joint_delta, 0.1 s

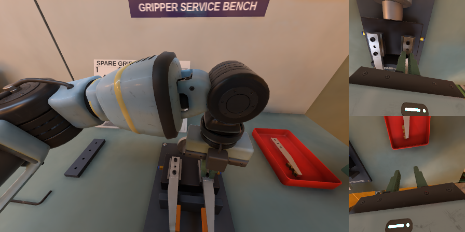R joints 156 76 -91 125 116 -111 53, 356 -358 154, -1 -1 -100, 1 -100 1, 36. L joints 133 1 -80 97 101 -98 -94, 391 -80 92, 1 0 -100, -22 -98 0, 8. Torso joints 333. Base. Head 0 35. Camera 227 0 371, 82 0 -58, 0 -100 0

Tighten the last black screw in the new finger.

R511495508494510490504500 L501499518501504485205492 T491 B500500500
